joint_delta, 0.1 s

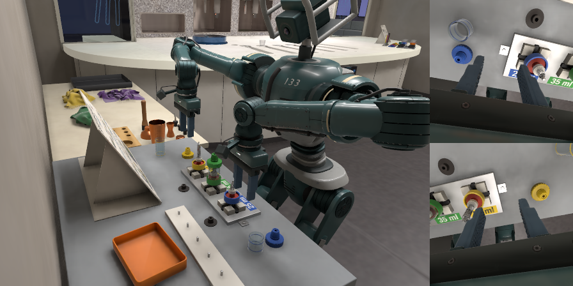R joints 114 52 -105 127 -76 85 -108, 349 -180 152, 0 0 -100, 2 -100 0, 50. L joints 114 52 -112 128 -80 79 73, 347 183 122, 0 0 -100, 0 -100 0, 50. Torso joints 391. Base. Camera 741 735 548, -44 -80 -41, -88 47 3

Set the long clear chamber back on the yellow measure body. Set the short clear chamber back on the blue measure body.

R471586469497443499416500 L484583457491448495415500 B500500500
